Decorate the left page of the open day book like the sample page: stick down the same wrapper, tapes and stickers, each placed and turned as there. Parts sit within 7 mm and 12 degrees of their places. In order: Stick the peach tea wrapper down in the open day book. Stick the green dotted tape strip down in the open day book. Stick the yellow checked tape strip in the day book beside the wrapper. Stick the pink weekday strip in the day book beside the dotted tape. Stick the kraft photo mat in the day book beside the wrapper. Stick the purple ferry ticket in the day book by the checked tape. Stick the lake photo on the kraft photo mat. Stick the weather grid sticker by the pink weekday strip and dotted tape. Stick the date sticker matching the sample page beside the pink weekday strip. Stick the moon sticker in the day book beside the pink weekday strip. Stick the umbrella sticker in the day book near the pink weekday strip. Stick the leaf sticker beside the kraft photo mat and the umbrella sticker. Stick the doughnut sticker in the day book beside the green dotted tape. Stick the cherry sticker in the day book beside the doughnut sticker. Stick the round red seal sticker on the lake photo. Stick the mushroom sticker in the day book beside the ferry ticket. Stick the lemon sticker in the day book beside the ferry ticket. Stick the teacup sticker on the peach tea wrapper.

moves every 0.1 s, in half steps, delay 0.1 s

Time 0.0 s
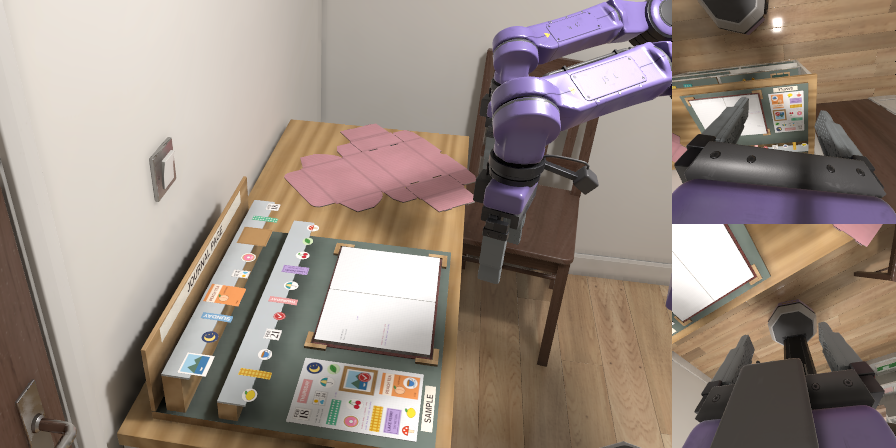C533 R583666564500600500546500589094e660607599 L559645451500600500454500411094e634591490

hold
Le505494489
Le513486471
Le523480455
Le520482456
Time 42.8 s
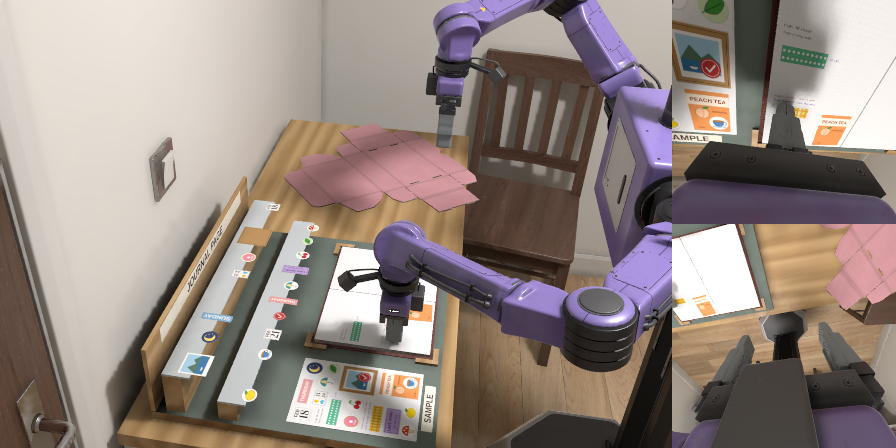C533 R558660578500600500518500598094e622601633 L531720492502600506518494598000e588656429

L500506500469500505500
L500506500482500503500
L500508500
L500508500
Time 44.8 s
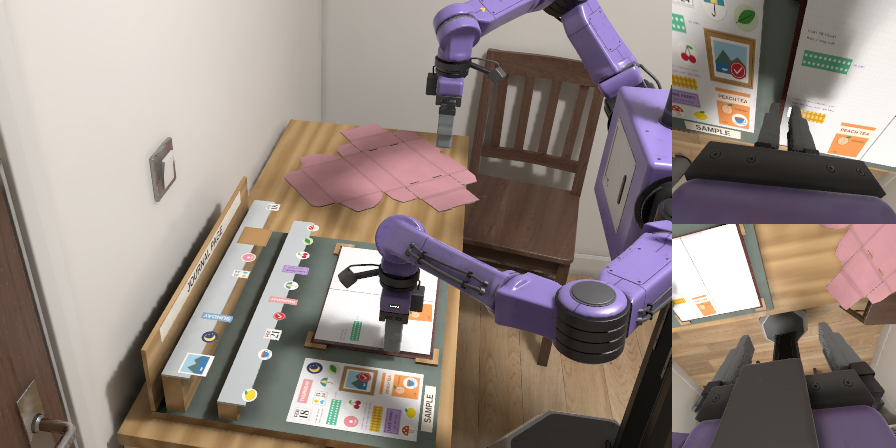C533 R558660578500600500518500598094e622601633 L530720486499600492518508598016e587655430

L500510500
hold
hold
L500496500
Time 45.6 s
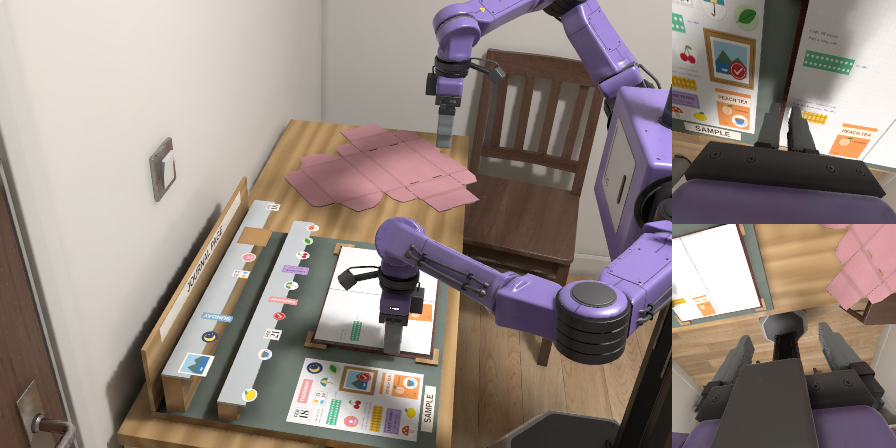C533 R558660578500600500518500598094e622601633 L530720487499600493518508598016e587655430

L503508518
L501510504
L500510500
hold
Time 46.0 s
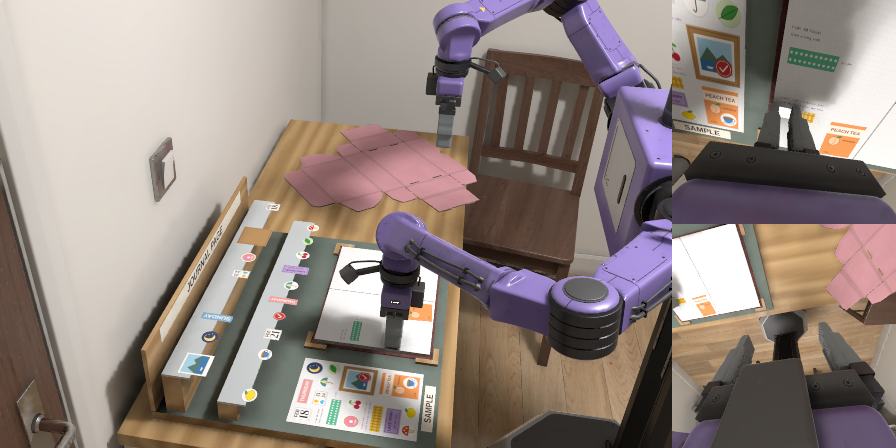C533 R558660578500600500518500598094e622601633 L530721491499600492518508598016e585655432

hold
L500496500
L501488503
L503488516
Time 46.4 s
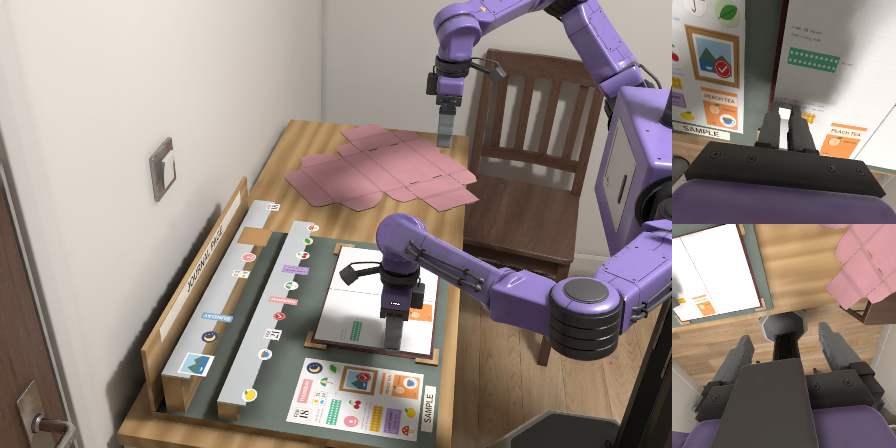C533 R558660578500600500518500598094e622601633 L530721491499600493518508598016e585655432

L506494529
L506504527
L503508516
L501510503
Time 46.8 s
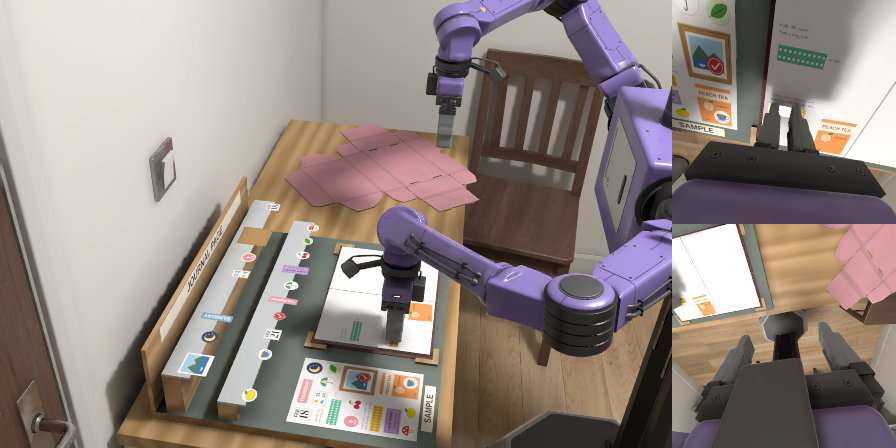C533 R558660578500600500518500598094e622601633 L531720494499600492518508598016e584655434

L500510500
hold
hold
L500494500
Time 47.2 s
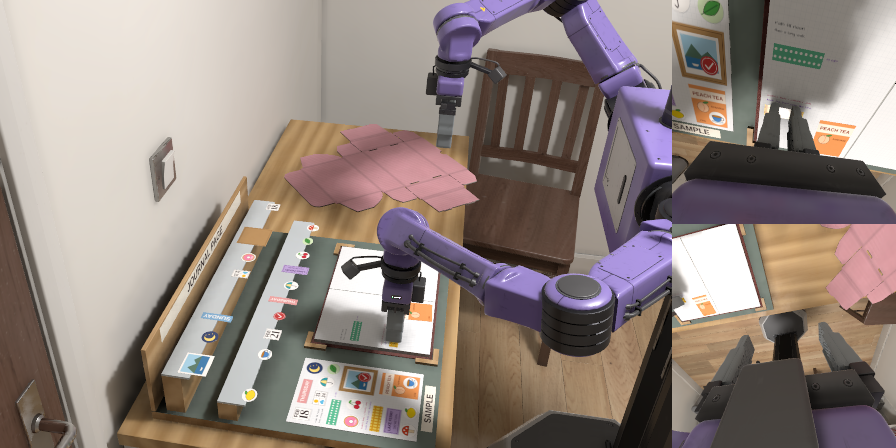C533 R558660578500600500518500598094e622601633 L531722495499600493518507598016e584655434

L500484500
L500484500
hold
hold
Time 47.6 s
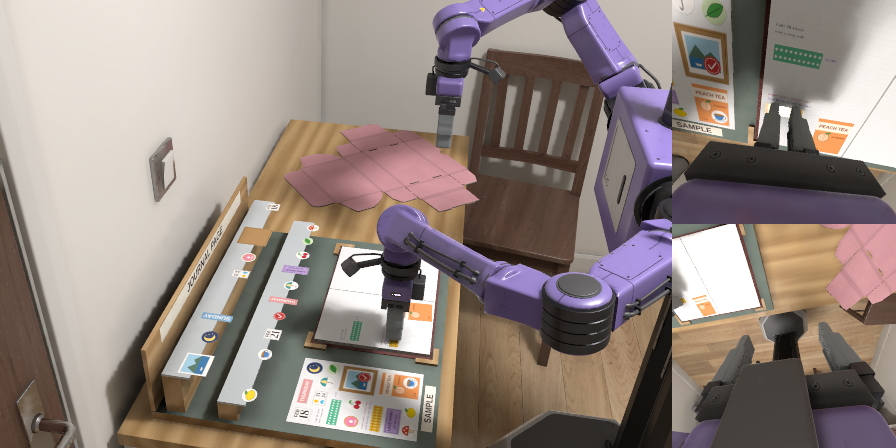C533 R558660578500600500518500598094e622601633 L531720495499600492518508598016e584655434

hold
hold
L493484502509488499510
L484470505520476498500
L472464510532460499500
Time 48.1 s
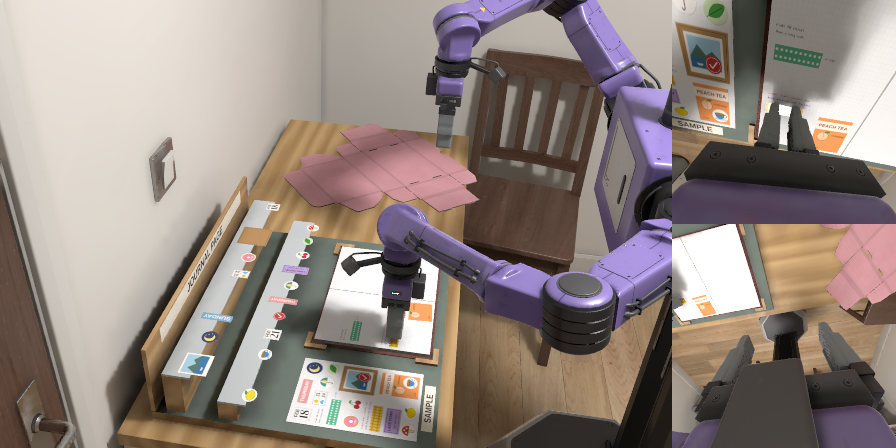C533 R558660578500600500518500598094e622601633 L531719495499600493517507598026e584654434

L462470513540452500500
L455478515543446503500
L453482517544444505500
L450486518545444512500
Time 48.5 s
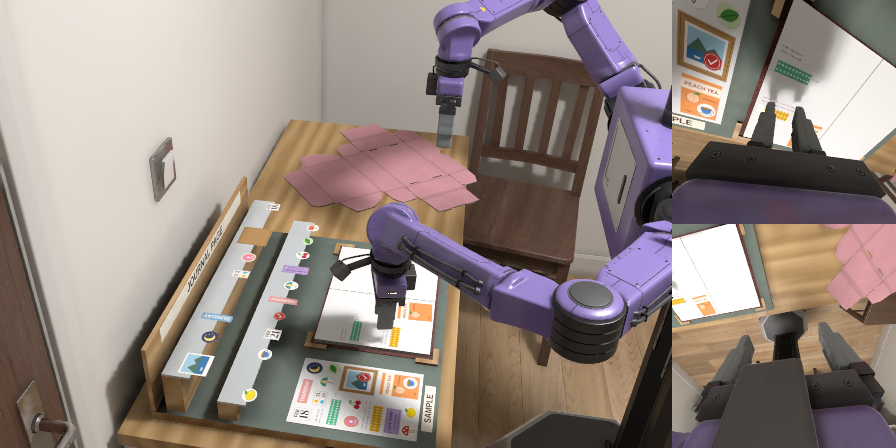C533 R558660578500600500518500598094e622601633 L525713497498599515489485598026e586656431

L450486518543444516500
L450488518542444519500e534530473
L450490518541444523500
L450496518538444526500
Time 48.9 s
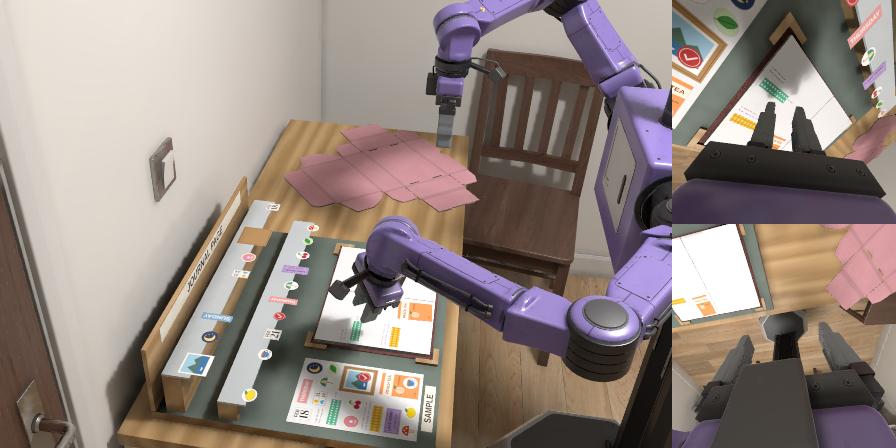C533 R558660578500600500518500598094e622601633 L516711500481591537460458581026e591660426

L448496517537444530500
L448500517534444534500
L448500517531444535500
L450504520526444537500
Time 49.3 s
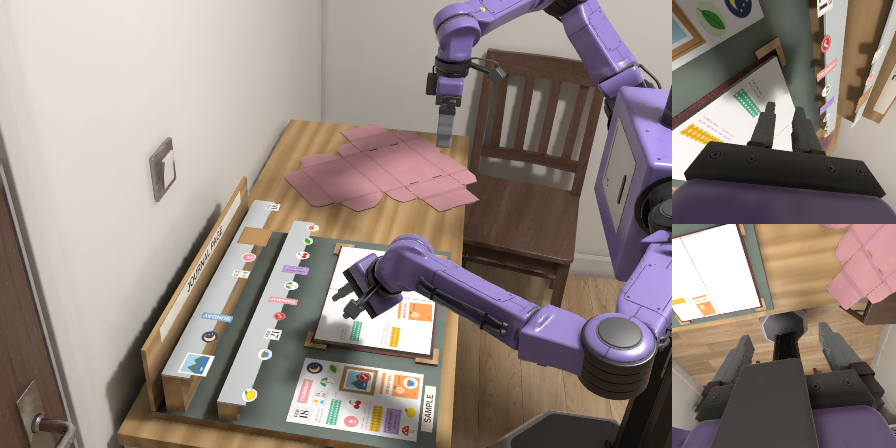C533 R558660578500600500518500598094e622601633 L506710503452576544445435552026e596665423

L450504520523446541500
L452508521520446544500e485566533
L450508518518448543500
L453512517512456535500
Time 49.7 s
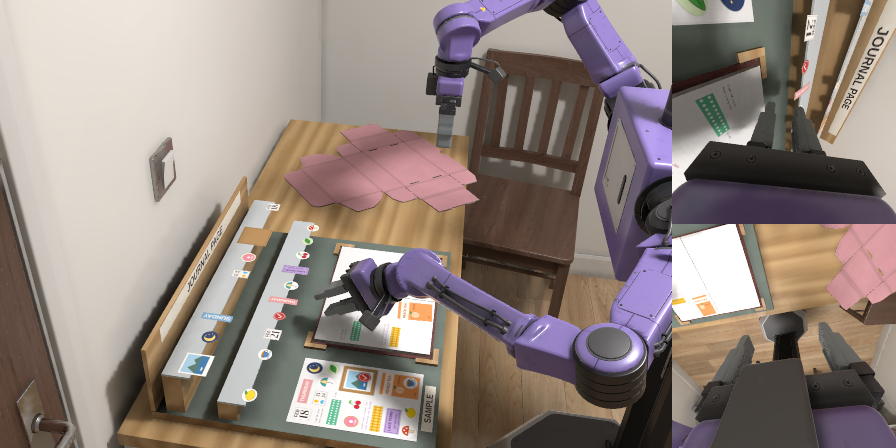C533 R558660578500600500518500598094e622601633 L497711506423555533450417523026e595672426

L452512512506468527500
L452514512
L453512510
L459506510501498503500
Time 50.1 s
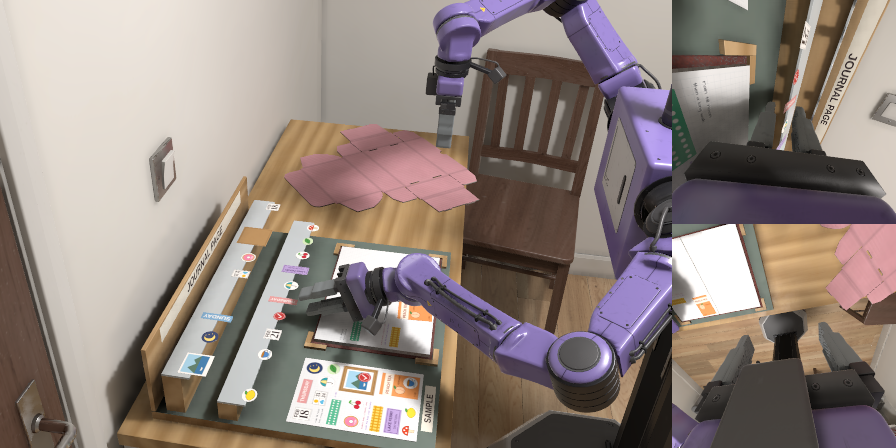C533 R558660578500600500518500598094e622601633 L488714508410539517462408508026e591682434

L469498507
hold
L494496500
L500500500
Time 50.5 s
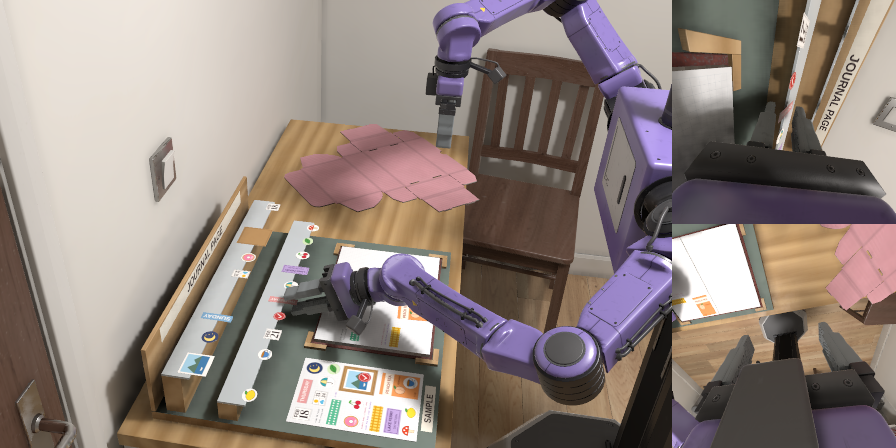C533 R558660578500600500518500598094e622601633 L482714510409538516463407507026e588683438

hold
hold
L500500500500500500474
hold
hold
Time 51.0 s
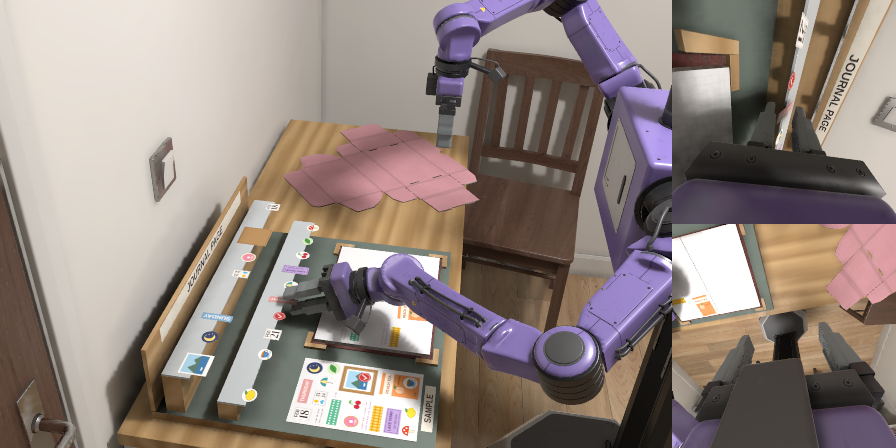C533 R558660578500600500518500598094e622601633 L482714510409538516463407507019e588683439

hold
L497500501
L497492501
L495482503
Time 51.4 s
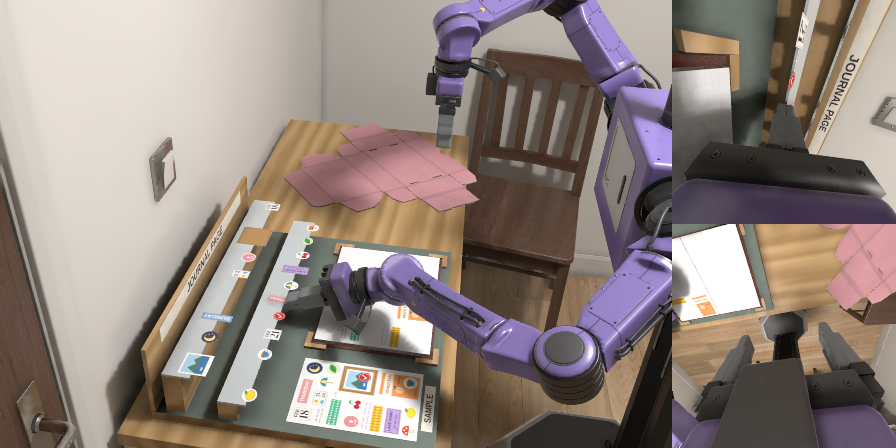C533 R558660578500600500518500598094e622601633 L482714510409538516463408507000e588683439

L491472501
L489466503498502499500
L497464503497512495500
L510466503497526491500
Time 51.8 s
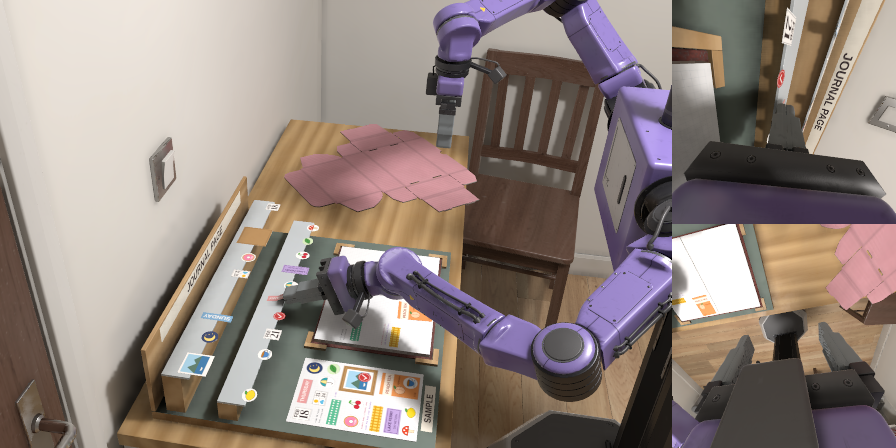C533 R558660578500600500518500598094e622601633 L481710510409538517463408507000e587682439

L521474500496542486500
L529482501493554481500
L532490499492560479500e511440464
L531492501489562480500e505450476
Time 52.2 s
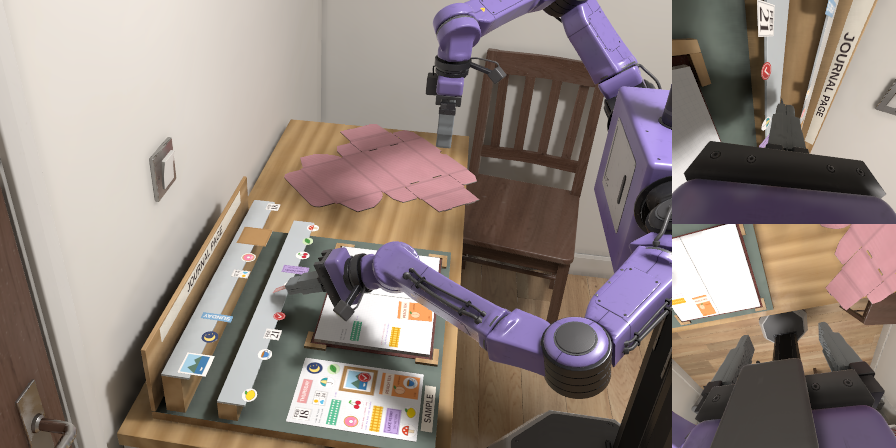C533 R558660578500600500518500598094e622601633 L483706511418546534458411519000e588674433

L531496501487562481500e502466488
L533498502484564483500
L534502504484566483500
L534504506482566484500
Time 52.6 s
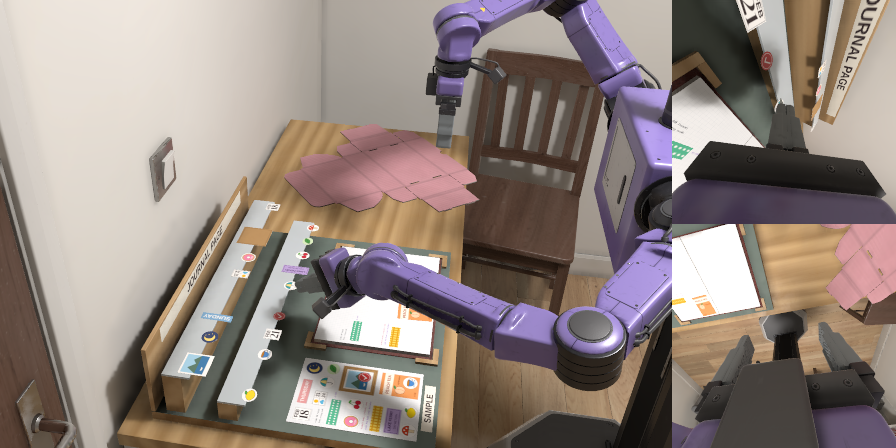C533 R558660578500600500518500598094e622601633 L489705510442558556459419541000e589667430

L534506506481566488500
L534506504480566490500
L535510502478566491500
L532512504477566493500
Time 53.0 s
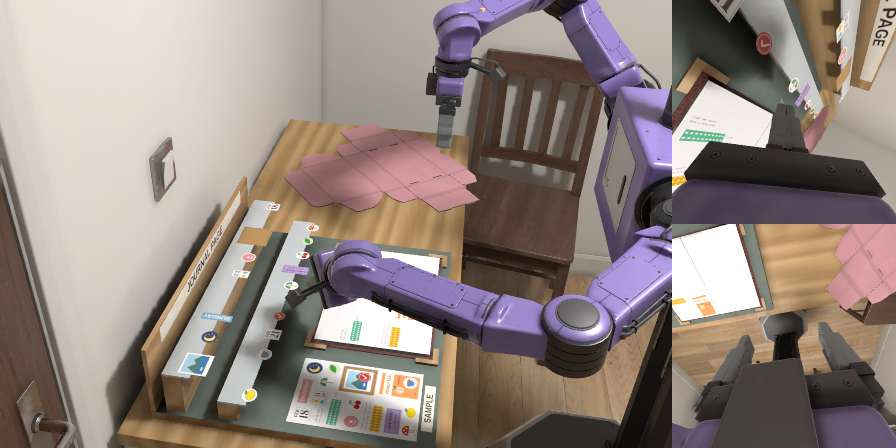C533 R558660578500600500518500598094e622601633 L495706511473569567474428564000e584665435

L529516503476566497500
L527518502477562499500
L520520502481550500500
L515518500485536500500
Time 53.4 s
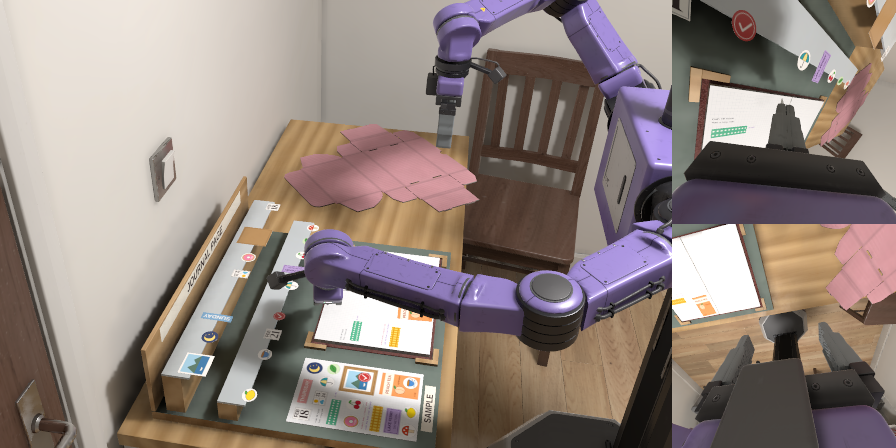C533 R558660578500600500518500598094e622601633 L500708512501579562501438579000e577661444

L506514500492520500500
L503506499
hold
hold
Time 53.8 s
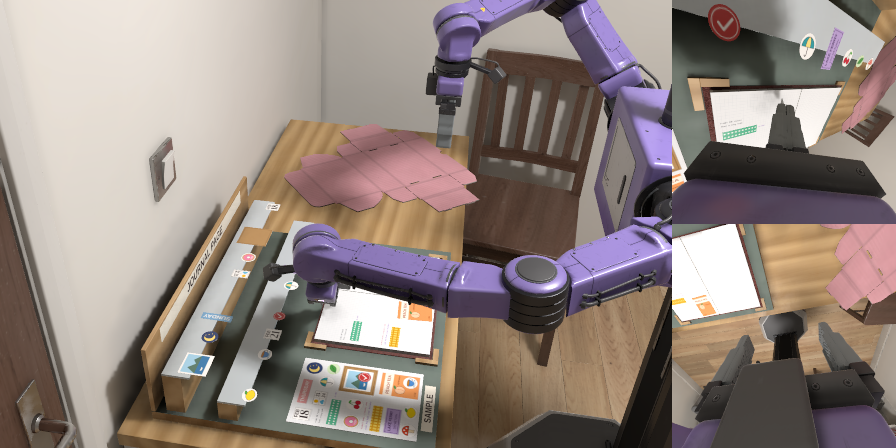C533 R558660578500600500518500598094e622601633 L502711512511582556514443581000e574660450

L501510498
L500518494
L500524487
L497520482497500501500
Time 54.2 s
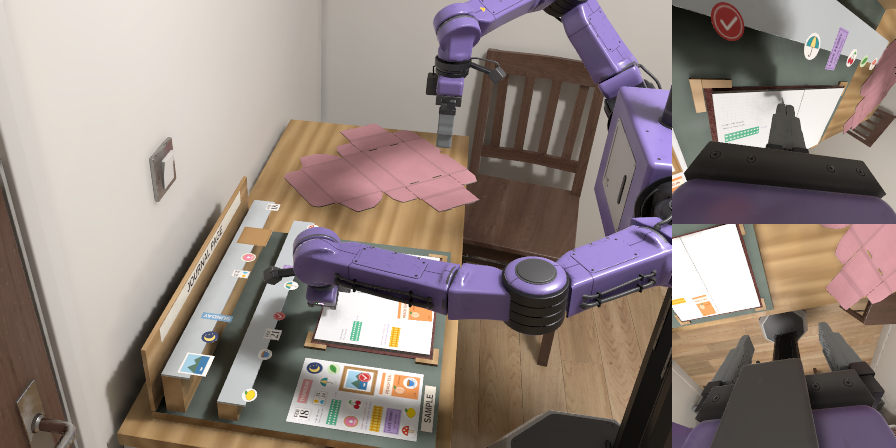C533 R558660578500600500518500598094e622601633 L502713511511582556514443581000e574660450

L496520480489500503500
L497518482475500505500
L497520489457500510500
L498520493442500511500
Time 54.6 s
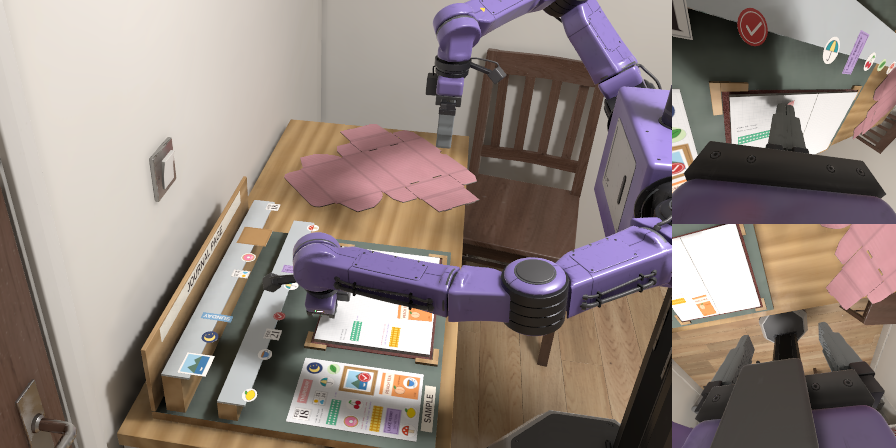C533 R558660578500600500518500598094e622601633 L501717508510587548515451586000e574661450

L499518496433502513500
L501514498431500512500
L500512500433500513500
L500510500438500512500
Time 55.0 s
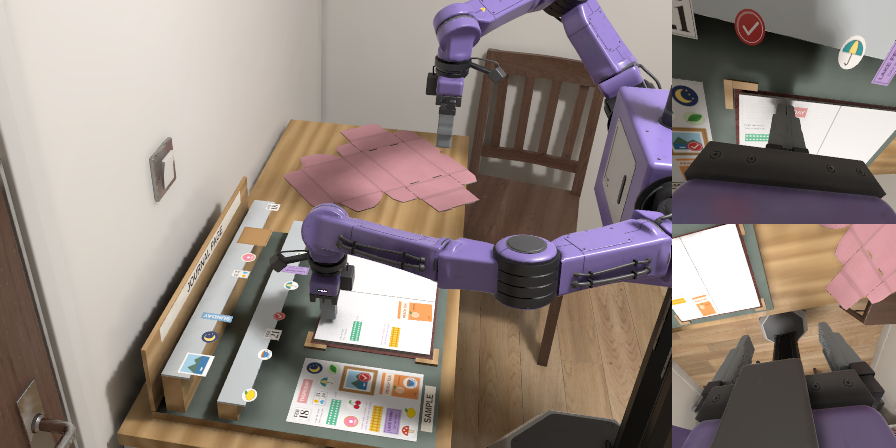C533 R558660578500600500518500598094e622601633 L501720507503599510518490598000e571654456

L500508500451500510500
L500506500465500506500
L500508500482500503500
L500510500
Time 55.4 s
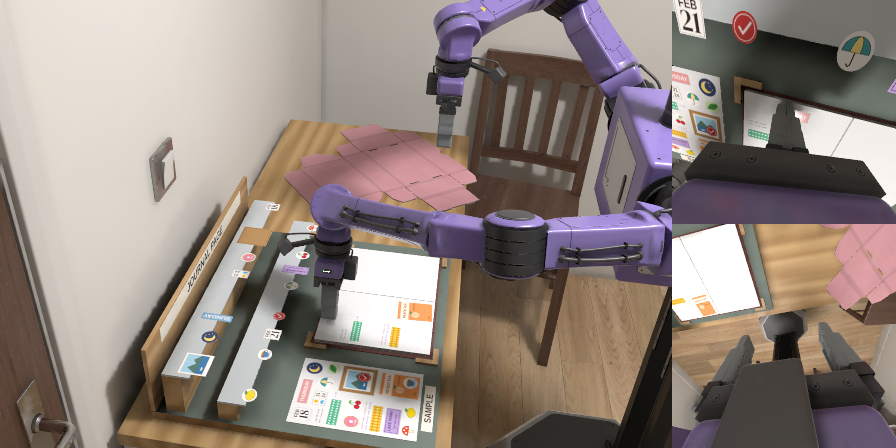C533 R559660578500600500518500598094e622601633 L501721507497598481518519596000e568650466

hold
L500510500501500498510
L500508500501500498508
hold
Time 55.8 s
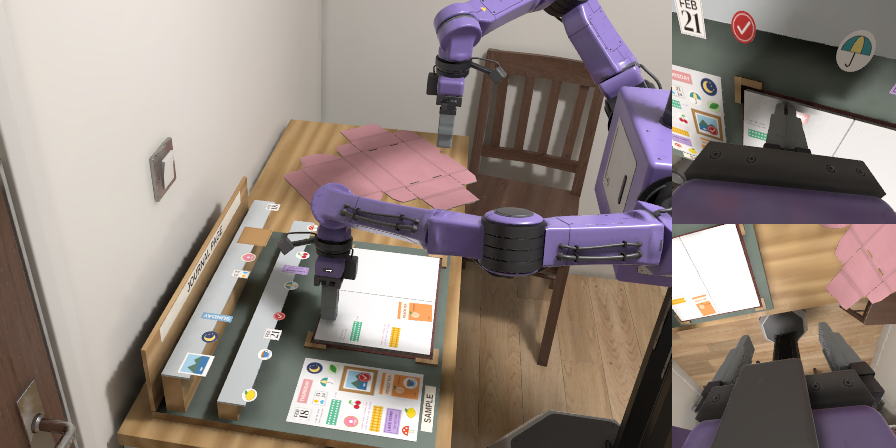C533 R559660578500600500518500598094e622601633 L501721507497598479517521596009e568650468

hold
L500506500
L500498500
L500492500503500499500
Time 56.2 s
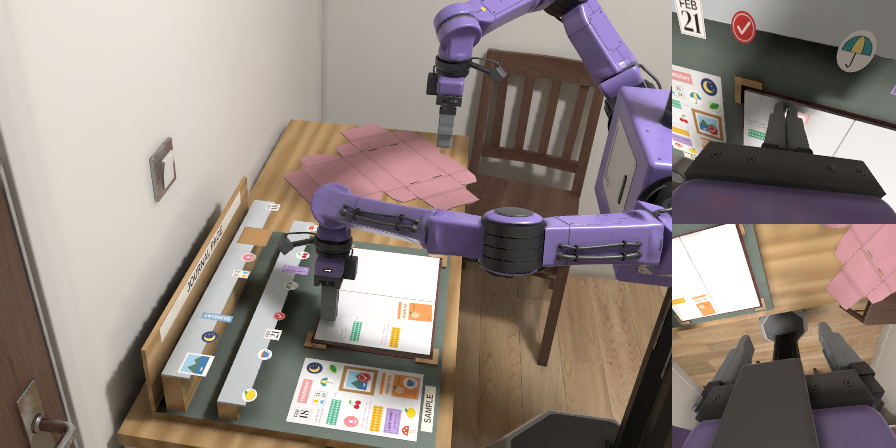C533 R559660578500600500518500598094e622601633 L501721507497598479518521596006e568650468

L501484498509500499500
L501482496515500498510
L498488485520500498500
L497496476520500496500
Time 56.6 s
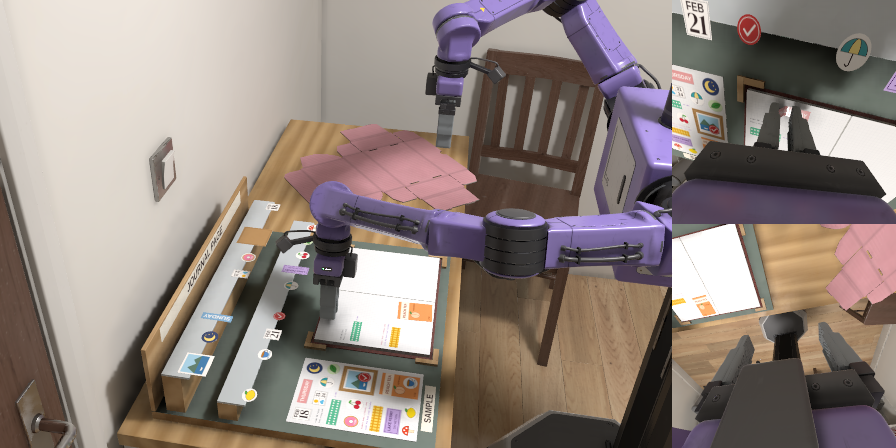C533 R558660578500600500518500598094e622601633 L501719506497599485518516597016e568649466

L495508469
L495514469507500498500
L498514480
L499510489
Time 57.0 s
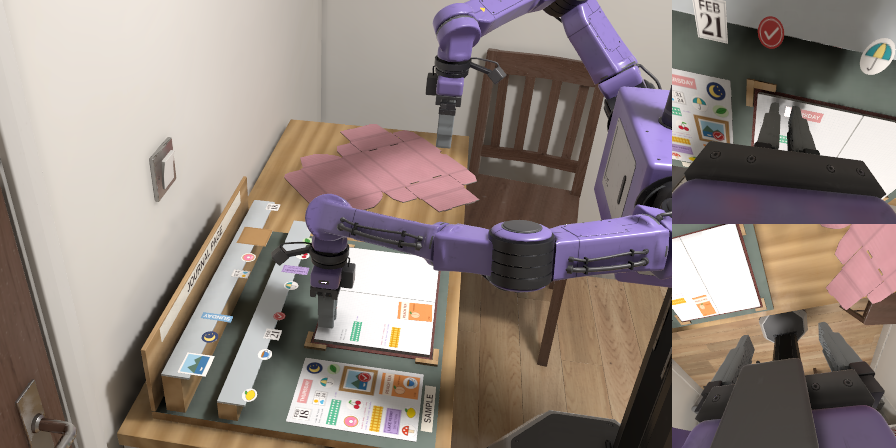C533 R558660578500600500518500598094e622601633 L500720501499600492518508598016e570650460

L501510498
L500510500
hold
hold
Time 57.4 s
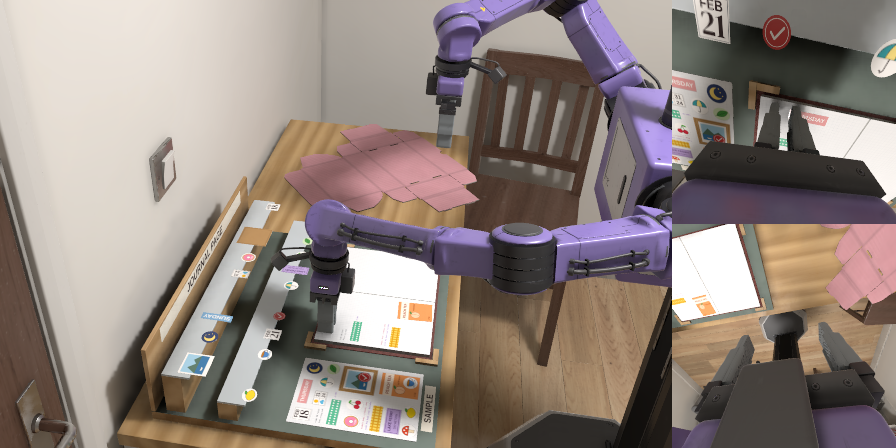C533 R558660578500600500518500598094e622601633 L500722501499600492518508598016e570651459

L500496500
L501488504
L503488518
L507494531
L508504530
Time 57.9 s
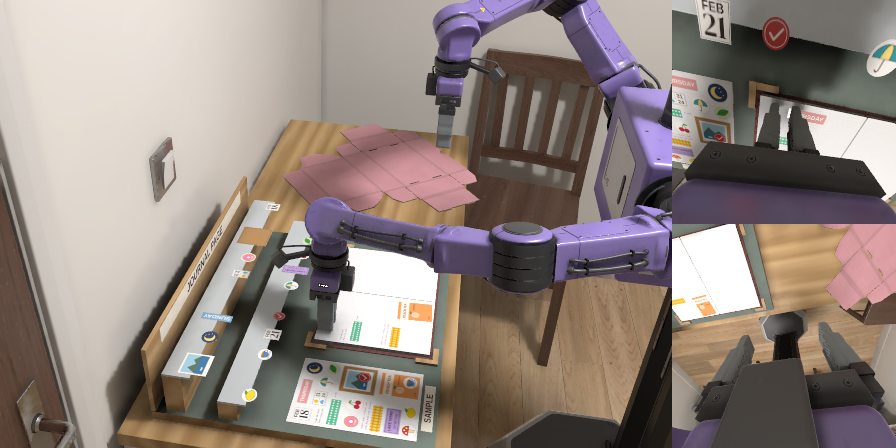C533 R558660578500600500518500598094e622601633 L500720501499600492518508598016e570650460

L503508516
L501510504
L500510500
hold
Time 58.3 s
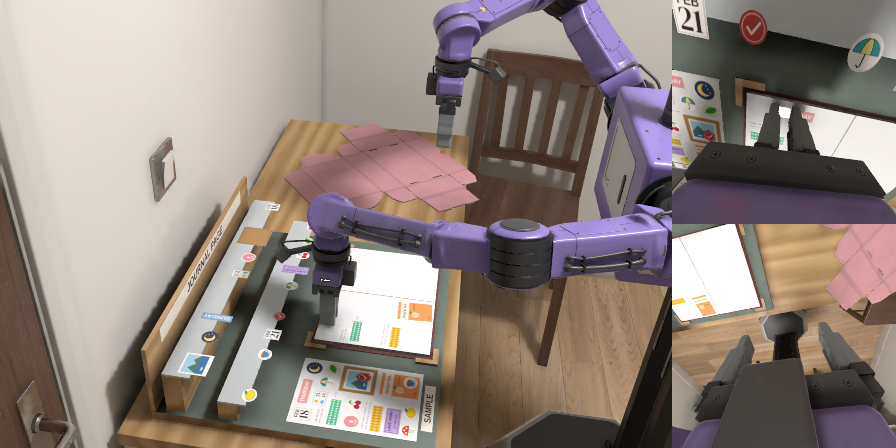C533 R558660578500600500518500598094e622601633 L501721505499600492518508598016e569651462

hold
L500496500
L501488503
L503490516
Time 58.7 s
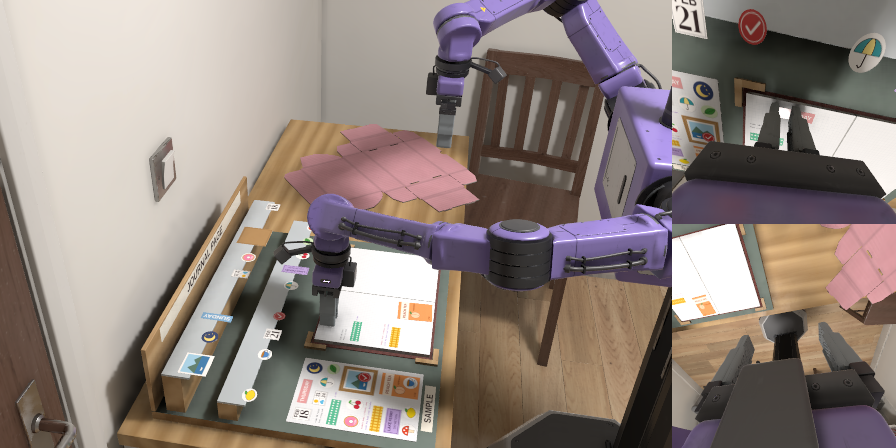C533 R558660578500600500518500598094e622601633 L501721505499600492518508598016e569651462

L506496529e498506512
L506504527
L502506513
L499508502
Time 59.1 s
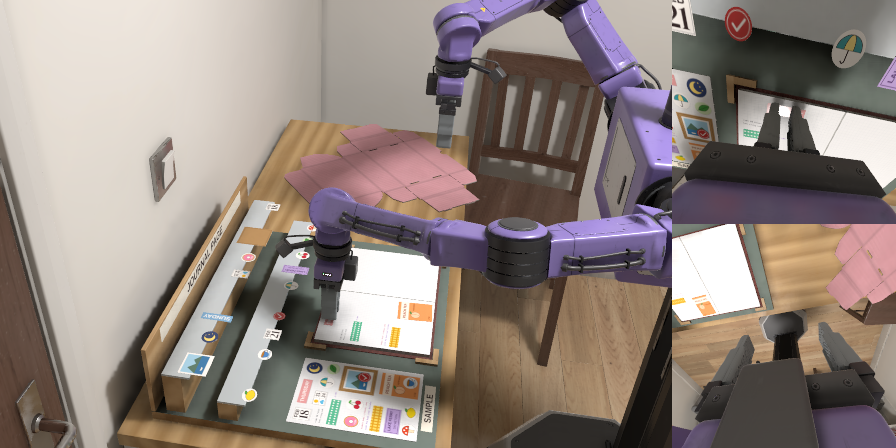C533 R558660578500600500518500598094e622601633 L502721509499600492518508598016e569652464

L500510500
hold
hold
L500494500
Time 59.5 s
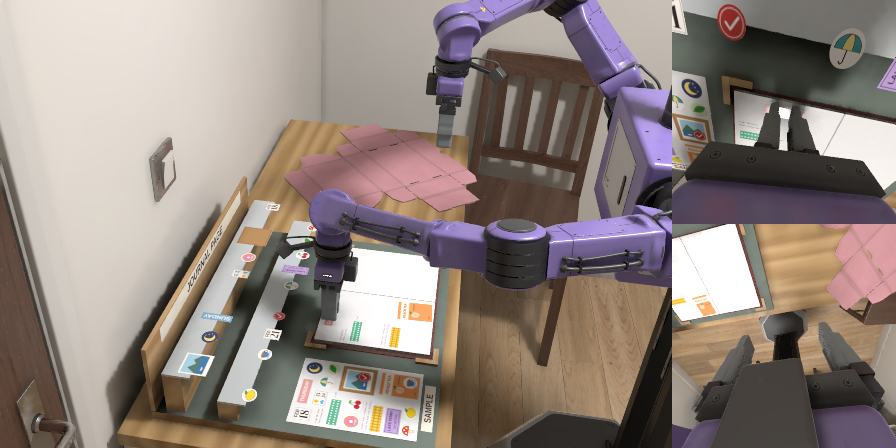C533 R558660578500600500518500598094e622601633 L502722509499600492518508598016e569652464

L500486500
L500484500
L502488501
hold
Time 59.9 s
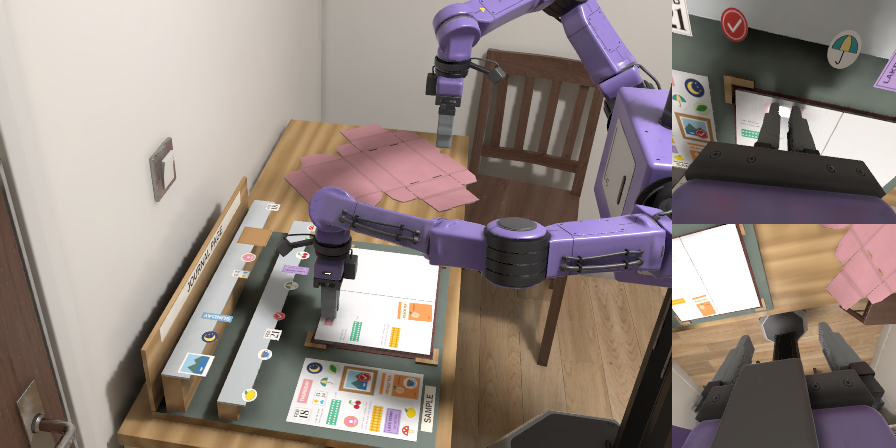C533 R558661578500600500518500598094e622601633 L502720509499600492518508598016e569651464

hold
hold
L497482503509488499510
L496462507520476498500
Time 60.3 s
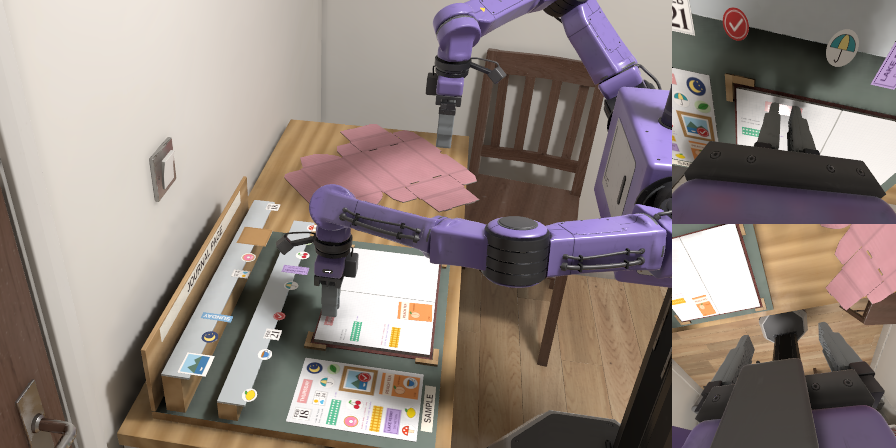C533 R558660578500600500518500598094e622601633 L502719509499600492518508598017e569651464

L493446517532460497500
L490444526540452500500
L484450537543446503500
L481456542544444507500
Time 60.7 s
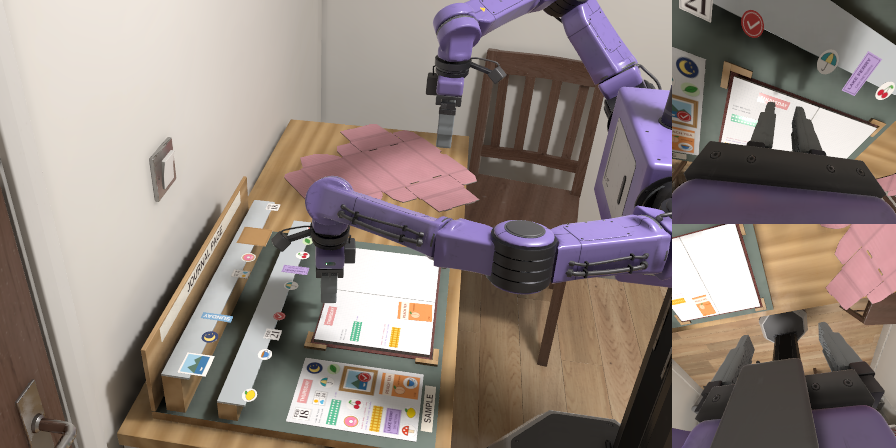C533 R558660578500600500518500598094e622601633 L500710513499599512494488599026e570650460

L477464547545444512500
L474468550546444514500
L471472552543444518500
L471478554542444521500
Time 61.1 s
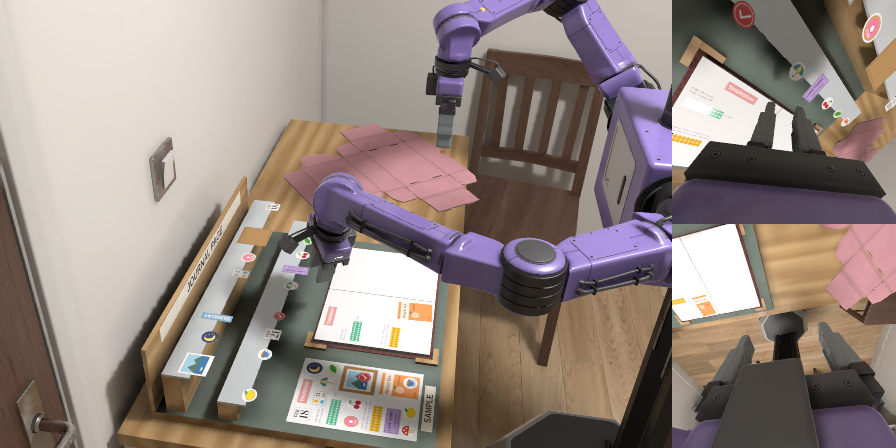C533 R558660578500600500518500598094e622601633 L496704521484592535463461584026e572654453

L468482555538444526500
L466488554537442530500
L464490554534442534500e506536495
L464494554531444535500e498538512
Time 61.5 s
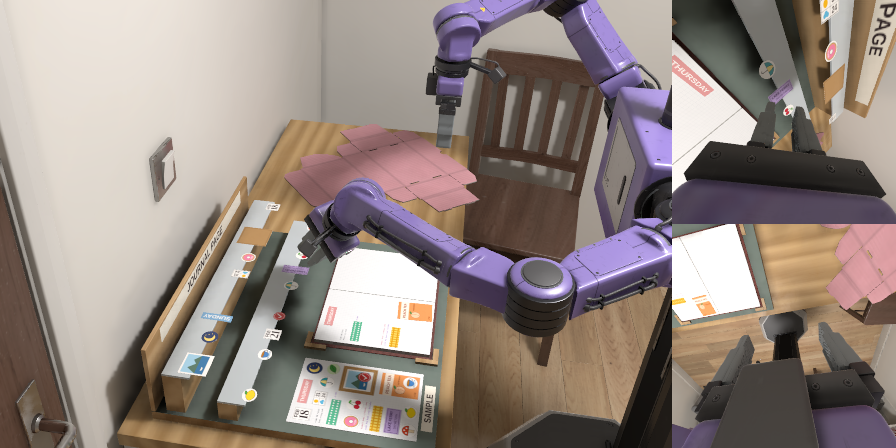C533 R558660578500600500518500598094e622601633 L490701531455578544446437556026e575659448

L462498553528444538500e494542527
L459502552524444539500e488544546
L455506549520444542500
L451510543516446543500
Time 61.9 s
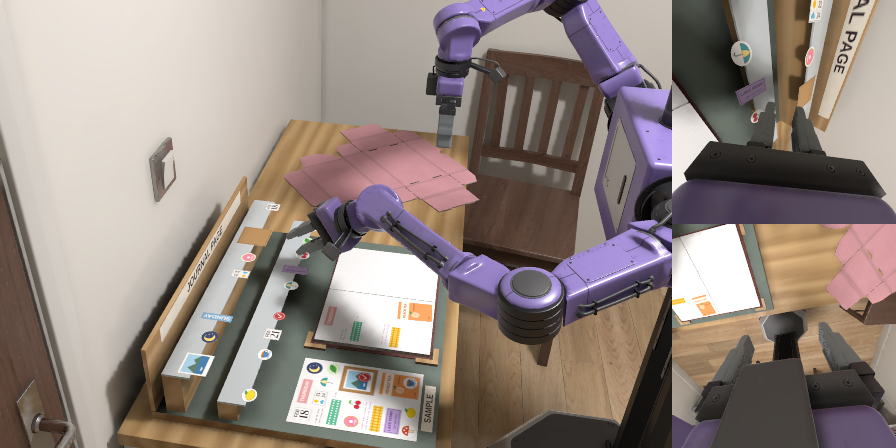C533 R558660578500600500518500598094e622601633 L483701540426558535448418525026e574667452

L451514535511456537500
L450518526507470525500
L448518517502484513500
L446514511
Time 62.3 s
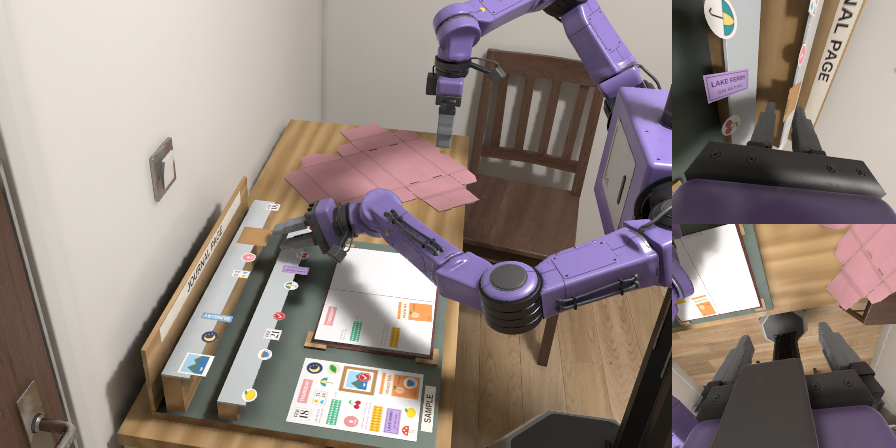C533 R558660578500600500518500598094e622601633 L474703546410539518461408508026e571674465

L454508507
L465500504
hold
hold
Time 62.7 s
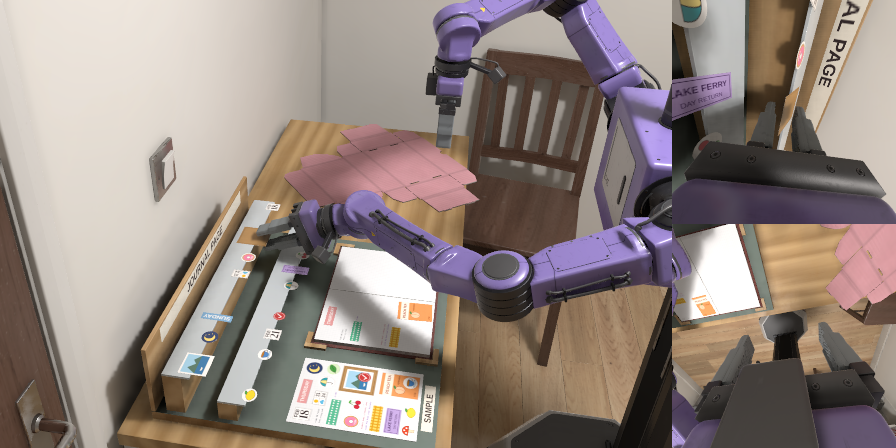C533 R558660578500600500518500598094e622601633 L466704548409538517462408507026e570675474

hold
L500500500500500500474
hold
hold
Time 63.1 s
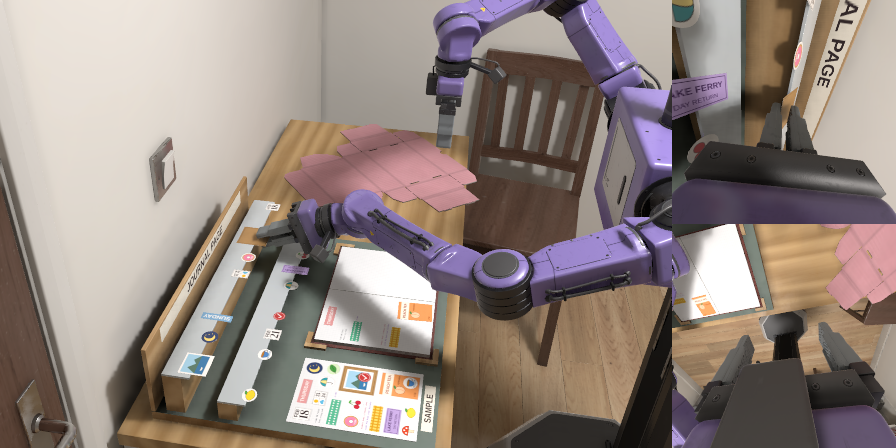C533 R558660578500600500518500598094e622601633 L466704548409538517463408507000e570675474

hold
L500502500
L497494501
L493484502
L489472503
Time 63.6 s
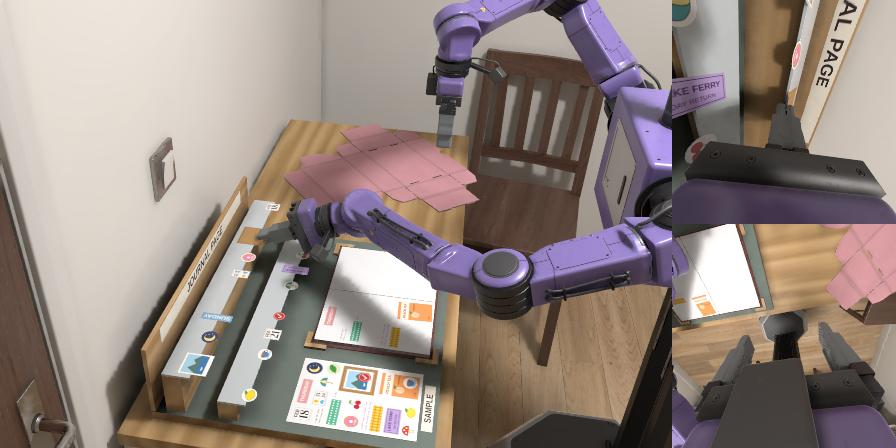C533 R558660578500600500518500598094e622601633 L466704548409538517462408507000e570675475

L487458502499500502500
L504442493499500502500
L538454478499500496500
L572462457498500487500
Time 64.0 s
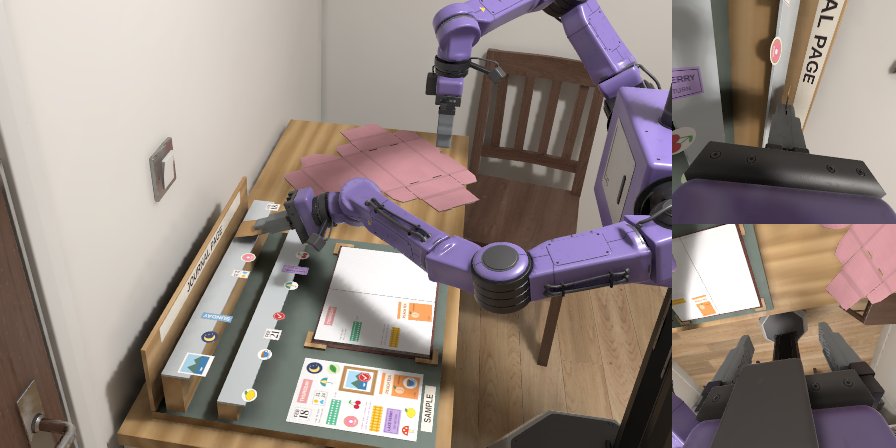C533 R558660578500600500518500598094e622601633 L466697547409539517462408508000e569672475

L598478442495498477500
L615496435493498469500
L621510435494500467500
L621520435494500465500
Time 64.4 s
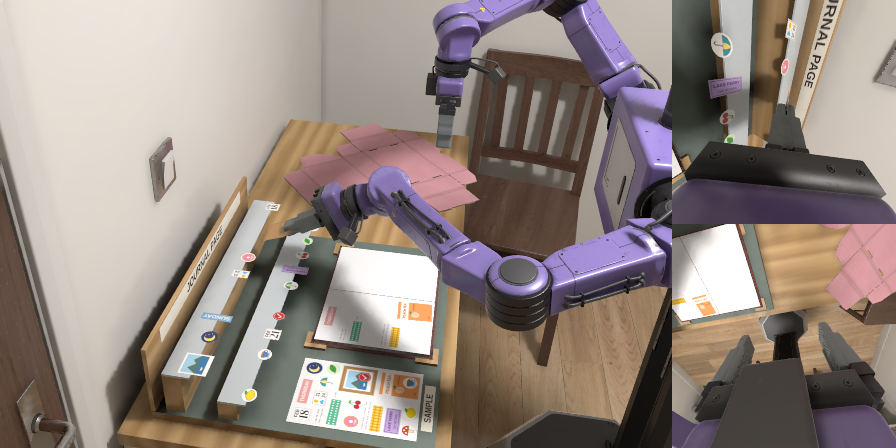C533 R558660578500600500518500598094e622601633 L483693538415551515450414510000e571667459

L621528435492500464500
L619534434492500464500
L619542434492500464500
L615554435493500462500
